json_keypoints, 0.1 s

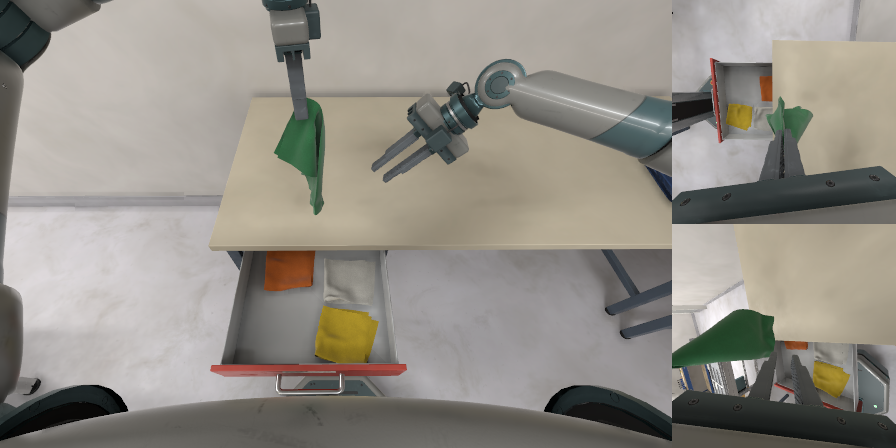R 583 -105 1065, 0 65 -76, -28 -73 -62, 26. L 601 66 1202, 1 -2 -100, 99 17 0, 3. Base. Head 0 55. Camera 129 0 1509, 57 0 -82, 0 -100 0
{"right": {"points": [582.7, -182.6, 1156.4, 589.0, -87.8, 1079.6, 576.1, -121.7, 1050.7]}, "left": {"points": [600.6, 68.5, 1322.0, 612.5, 67.6, 1202.1, 590.0, 63.8, 1202.0]}, "base": [0.0, 0.0, 0.000], "head": [0.001, 0.959]}

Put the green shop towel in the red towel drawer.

{"right": {"points": [581.7, -203.9, 1161.3, 589.5, -105.7, 1088.4, 572.3, -139.9, 1057.2]}, "left": {"points": [603.4, 60.8, 1322.9, 611.4, 67.3, 1202.9, 592.1, 61.3, 1203.0]}}
